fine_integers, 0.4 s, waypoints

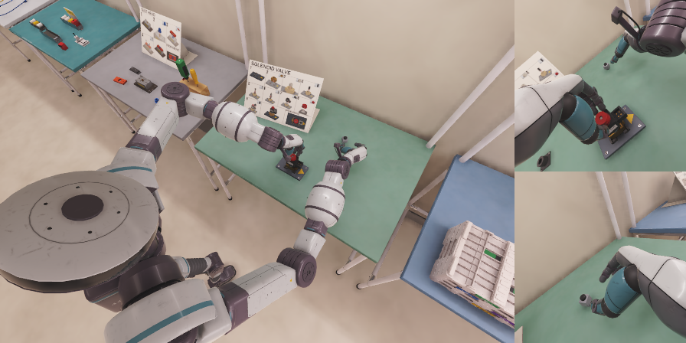R 975 142 927, 40 71 -58, 87 -49 0, 28, tips 21 25 153, 22 91 155, 9 54 93. L 684 227 972, -1 -1 -100, -97 -23 1, 34, tips 21 -31 153, 34 -85 154, 9 -85 155. Base. Camera 298 -295 1996, 17 46 -87, 87 -49 -9
97548,14202,92744,-21055,-12414,-10865,2755,2094,2462,15287,2195,9081,15467,895,5432,9267,68384,22707,97206,24466,-19454,45,3393,2107,-3075,15280,3386,-8497,15447,945,-8520,15460,0,0,0

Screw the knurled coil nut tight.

97587,14198,92671,-21055,-12414,-10899,2761,2102,2442,15289,2144,9072,15457,893,5432,9276,68389,22635,97165,28715,-12870,-127,2415,2217,-3944,15171,3271,-8019,15345,846,-8012,15353,-112,32,3
